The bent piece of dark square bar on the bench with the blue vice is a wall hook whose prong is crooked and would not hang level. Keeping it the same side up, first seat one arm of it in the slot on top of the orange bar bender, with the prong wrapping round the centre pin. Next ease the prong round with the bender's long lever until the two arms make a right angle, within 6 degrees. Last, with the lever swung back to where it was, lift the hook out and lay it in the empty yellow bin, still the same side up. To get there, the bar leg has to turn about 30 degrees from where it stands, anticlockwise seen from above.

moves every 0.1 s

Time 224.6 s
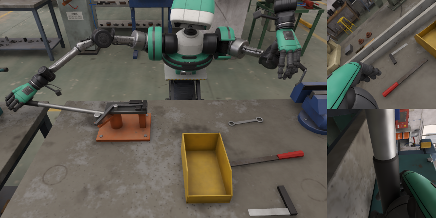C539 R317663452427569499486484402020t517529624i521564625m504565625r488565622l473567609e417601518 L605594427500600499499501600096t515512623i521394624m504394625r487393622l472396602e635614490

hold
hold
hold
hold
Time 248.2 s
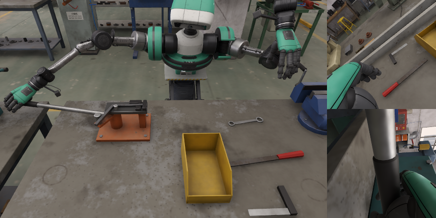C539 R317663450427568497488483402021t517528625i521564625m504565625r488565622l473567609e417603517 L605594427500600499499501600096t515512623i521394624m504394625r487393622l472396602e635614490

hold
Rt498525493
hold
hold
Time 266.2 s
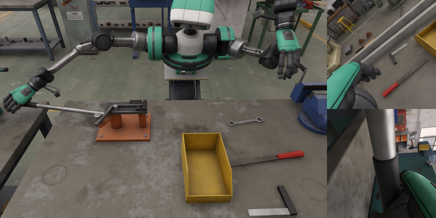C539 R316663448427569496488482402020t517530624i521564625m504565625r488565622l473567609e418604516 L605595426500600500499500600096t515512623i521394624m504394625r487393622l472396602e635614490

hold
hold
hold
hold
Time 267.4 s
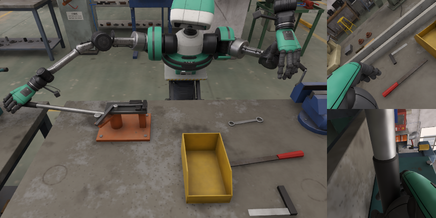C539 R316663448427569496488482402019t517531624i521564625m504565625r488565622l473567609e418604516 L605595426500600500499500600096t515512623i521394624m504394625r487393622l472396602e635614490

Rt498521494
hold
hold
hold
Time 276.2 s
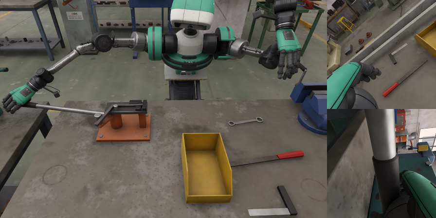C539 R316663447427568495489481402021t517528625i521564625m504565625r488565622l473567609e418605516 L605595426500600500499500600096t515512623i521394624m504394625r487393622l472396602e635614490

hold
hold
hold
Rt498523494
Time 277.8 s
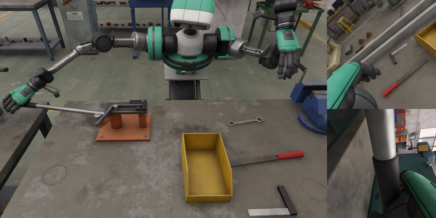C539 R316663447427568495489481402021t517528624i521564625m504565625r488565622l473567609e418605515 L605595426500600500499500600096t515512623i521394624m504394625r487393622l472396602e635614490

hold
hold
hold
R503499486
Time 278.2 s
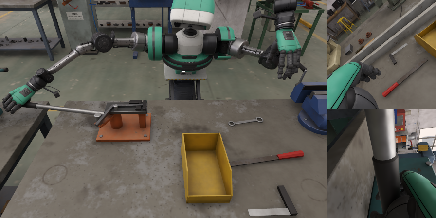C539 R316663447427568495489481402021t517529624i521564625m504565625r488565622l473567609e418605515 L605595426500600500499500600096t515512623i521394624m504394625r487393622l472396602e635614490

hold
R503500486502502500500
hold
R504500487
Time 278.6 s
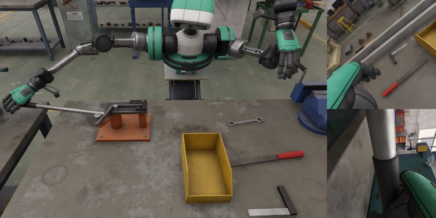C539 R316663447427568495489480403021t518528624i521564625m504565625r488565622l473567609e417606516 L605594427500600499499501600096t515512623i521394624m504394625r487393622l472396602e635614490

hold
hold
hold
hold
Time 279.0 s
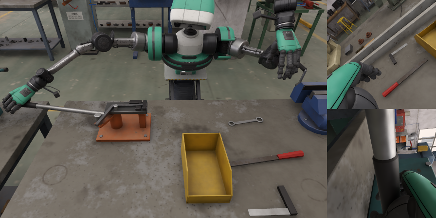C539 R316663447427568495489481402021t517528624i521564625m504565625r488565622l473567609e417605516 L605595426500600500499500600096t515512623i521394624m504394625r487393622l472396602e635614490

hold
R503500486
hold
hold
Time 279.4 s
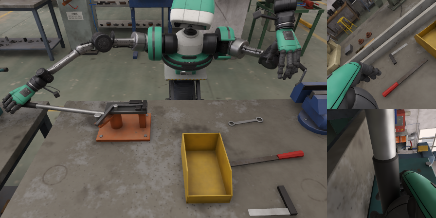C539 R316663447427568495489481402021t517528624i521564625m504565625r488565622l473567609e418605515 L605595426500600500499500600096t515512623i521394624m504394625r487393622l472396602e635614490

Rt497524494
hold
hold
hold
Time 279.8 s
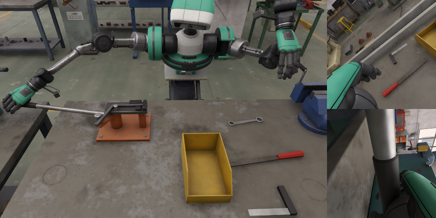C539 R316663447427568495489481402021t517528625i521564625m504565625r488565622l473567609e418605516 L605595426500600500499500600096t515512623i521394624m504394625r487393622l472396602e635614490

hold
hold
hold
hold
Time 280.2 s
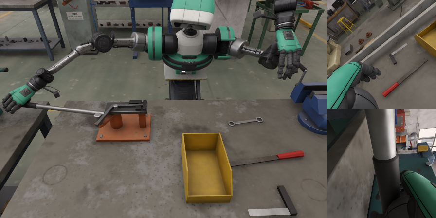C539 R316663447427568495489481402021t517528625i521564625m504565625r488565622l473567609e418605516 L605595426500600500499500600096t515512623i521394624m504394625r487393622l472396602e635614490

hold
hold
Rt497524493
hold
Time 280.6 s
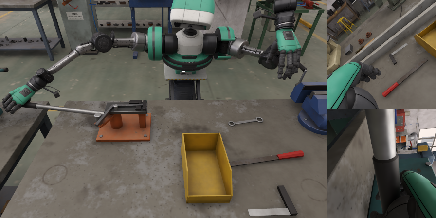C539 R316663447427568495489481402021t517529625i521564625m504565625r488565622l473567609e418605516 L605595426500600500499500600096t515512623i521394624m504394625r487393622l472396602e635614490

hold
hold
R503499486
hold
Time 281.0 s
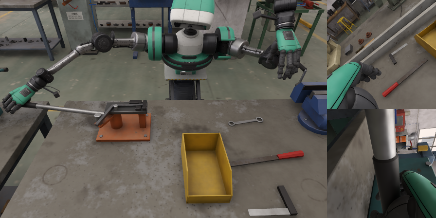C539 R316663447427568495489481402020t517529624i521564625m504565625r488565622l473567609e418605515 L605595426500600500499500600096t515512623i521394624m504394625r487393622l472396602e635614490

hold
hold
hold
hold
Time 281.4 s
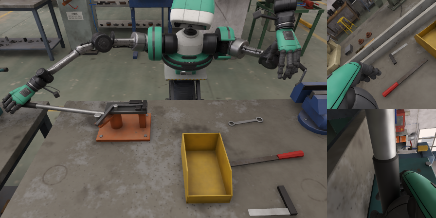C539 R316663447427568495489481402020t518529624i521564625m504565625r488565622l473567609e418605515 L605594426500600500499500600096t515512623i521394624m504394625r487393622l472396602e635614490

hold
hold
Rt497523494
hold
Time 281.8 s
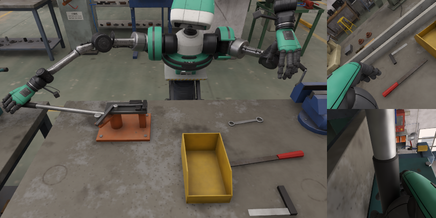C539 R316663447427568495489481403020t518529624i521564625m504565625r488565622l473567609e418605515 L605594426500600500499500600096t515512623i521394624m504394625r487393622l472396602e635614490

hold
hold
hold
hold
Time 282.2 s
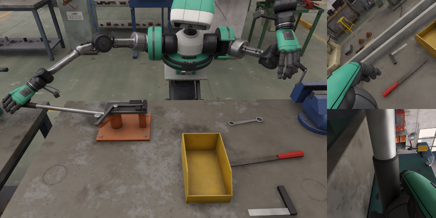C539 R316663447427568495489481403020t518529624i521564625m504565625r488565622l473567609e418606515 L605595426500600500499500600096t515512623i521394624m504394625r487393622l472396602e635614490

hold
hold
hold
R513501484503500498500
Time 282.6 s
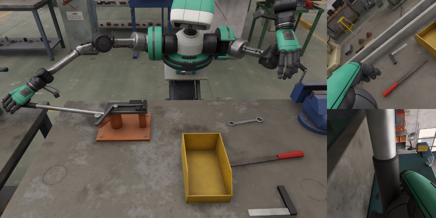C539 R316663447427568495489481403020t518529624i521564625m504565625r488565622l473567609e417606515 L605595426500600500499500600096t515512623i521394624m504394625r487393622l472396602e635614490

R521503483504499496500
R520502483
R516498483 L503503495
R513496483t504518495
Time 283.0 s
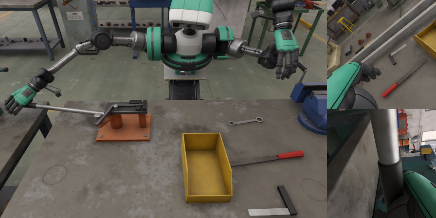C539 R319665447430571493492482402014t512535623i521564625m504565625r488565622l473567609e418602517 L603594426500600500499500600096t515512623i521394624m504394625r487393622l472396602e635614490

R512496483t504515496
R511495483503503501500t505514496
Rt505512497 L502503496
Rt504511497
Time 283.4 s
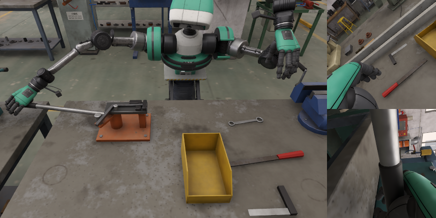C539 R319665446430571492493482402013t514536623i521564625m504565625r488565622l473567609e418602517 L604594426500600500499500600096t515512623i521394624m504394625r487393622l472396602e635614490

Rt504509498
Rt503508498
Rt503508499
R510496484t503507499
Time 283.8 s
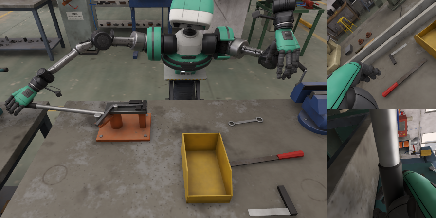C539 R319665446430571492493482402015t515534623i521564625m504565625r488565622l473567609e418602517 L604594426500600500499500600096t515512623i521394624m504394625r487393622l472396602e635614490

Rt503507499
Rt503507499
Rt503507499
Rt503506500
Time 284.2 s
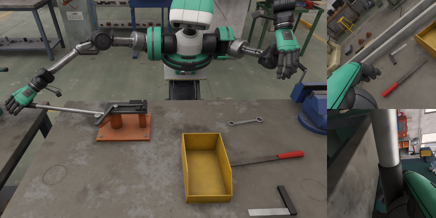C539 R319665446430571491494482402018t515532624i521564625m504565625r488565622l473567609e418603517 L604594426500600500499500600096t515512623i521394624m504394625r487393622l472396602e635614490

hold
hold
Rt503508499
hold
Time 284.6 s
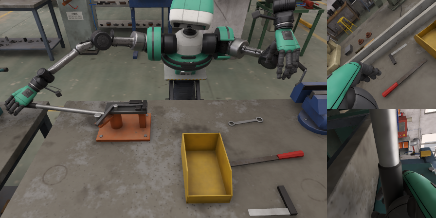C539 R319665446430571491494482402020t515529625i521564625m504565625r488565622l473567609e418603517 L604594426500600500499500600096t515512623i521394624m504394625r487393622l472396602e635614490

hold
hold
hold
hold
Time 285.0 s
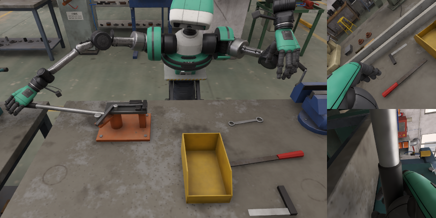C539 R319665446430570491494482402020t515529625i521564625m504565625r488565622l473567609e417603517 L604594426500600500499500600096t515512623i521394624m504394625r487393622l472396602e635614490

hold
hold
hold
Rt502508499
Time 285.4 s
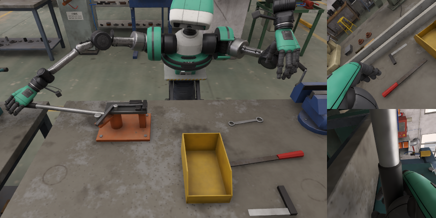C539 R319665446430570491494482402020t515529625i521564625m504565625r488565622l473567609e417603517 L604594426500600500499500600096t515512623i521394624m504394625r487393622l472396602e635614490

R510497485
hold
hold
hold
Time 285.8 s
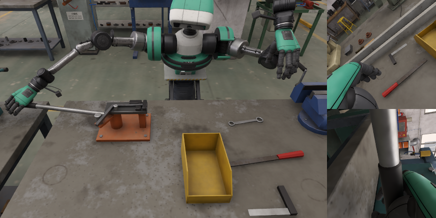C539 R319665446430570491494482402020t515529625i521564625m504565625r488565622l473567609e418603517 L604594426500600500499500600096t515512623i521394624m504394625r487393622l472396602e635614490

hold
hold
hold
hold
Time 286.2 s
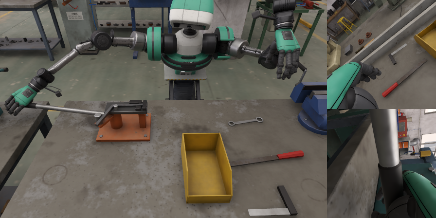C539 R319665446430570491494482402020t515529625i521564625m504565625r488565622l473567609e418603517 L604594426500600500499500600096t515512623i521394624m504394625r487393622l472396602e635614490

hold
R510496484
hold
Rt503508498
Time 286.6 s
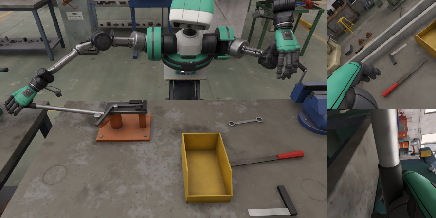C539 R319665446430570491494482402021t515529625i521564625m504565625r488565622l473567609e418603517 L604594426500600500499500600096t515512623i521394624m504394625r487393622l472396602e635614490

hold
R510497485
Rt502508499
hold
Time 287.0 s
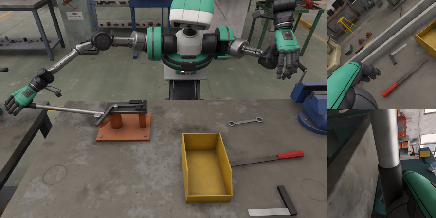C539 R319664445429570491494481402020t516529624i521564625m504565625r488565622l473567609e417603517 L604594426500600500499500600096t515512623i521394624m504394625r487393622l472396602e635614490

hold
hold
R510497485
Rt502509500
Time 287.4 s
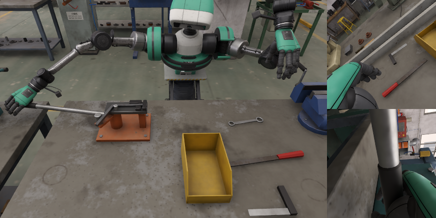C539 R319664445429570491494482402021t515528624i521564625m504565625r488565622l473567609e417603517 L604594426500600500499500600096t515512623i521394624m504394625r487393622l472396602e635614490

hold
hold
hold
hold
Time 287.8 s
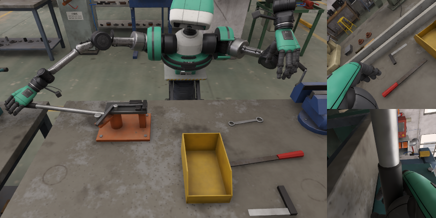C539 R319664445429570491494481402023t515527625i521564625m504565625r488565622l473567609e417603517 L604594426500600500499500600096t515512623i521394624m504394625r487393622l472396602e635614490

Rt501512498
hold
Rt501512498
Rt501512498
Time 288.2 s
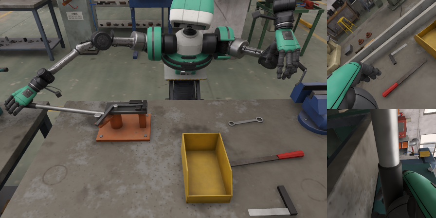C539 R319664445429570491494481402021t515528625i521564625m504565625r488565622l473567609e417603517 L604594426500600500499500600096t515512623i521394624m504394625r487393622l472396602e635614490

hold
hold
hold
hold
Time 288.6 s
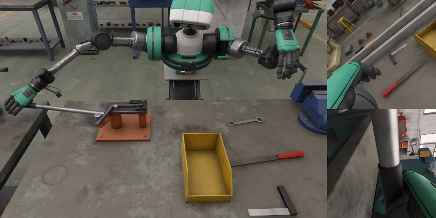C539 R319664445429570491494481402020t515529624i521564625m504565625r488565622l473567609e417603517 L604594426500600500499500600096t515512623i521394624m504394625r487393622l472396602e635614490

hold
hold
hold
hold
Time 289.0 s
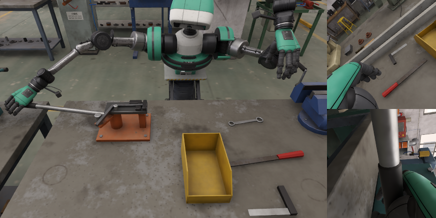C539 R319664445429570491494481402020t515529624i521564625m504565625r488565622l473567609e417603517 L604594426500600500499500600096t515512623i521394624m504394625r487393622l472396602e635614490

hold
Rt501511499
hold
R510497484
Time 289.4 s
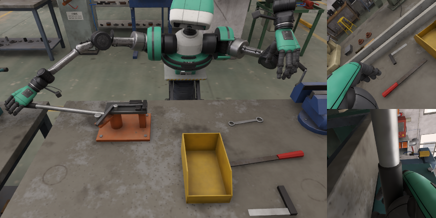C539 R319664445429570491494481402021t515528625i521564625m504565625r488565622l473567609e417603517 L604594426500600500499500600096t515512623i521394624m504394625r487393622l472396602e635614490

hold
hold
R510497484504504499500
hold
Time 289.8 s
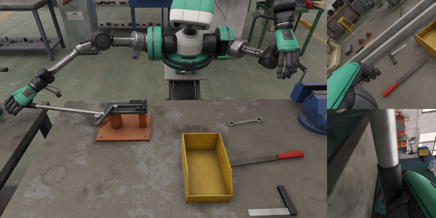C539 R319664445429570490493479402021t515528625i521564625m504565625r488565622l473567609e417604518 L604594427500600500499500600096t515512623i521394624m504394625r487393622l472396602e635614490

hold
Rt502513498
hold
hold
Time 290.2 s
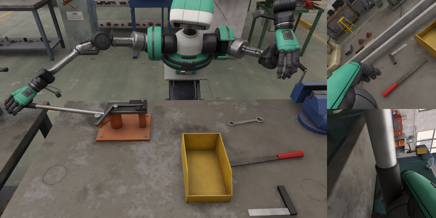C539 R319664445431571489491476403021t515528625i521564625m504565625r488565622l473567609e416604519 L604594427500600499499501600096t515512623i521394624m504394625r487393622l472396602e635614490

Rt502513497
hold
hold
Rt501512498
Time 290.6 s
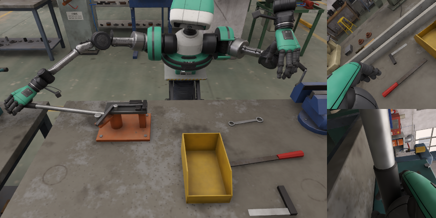C539 R319664445431571488490475404020t516529624i521564625m504565625r488565622l473567609e416605519 L604594427500600499499501600096t515512623i521394624m504394625r487393622l472396602e635614490

hold
R511499485
hold
Rt500512499
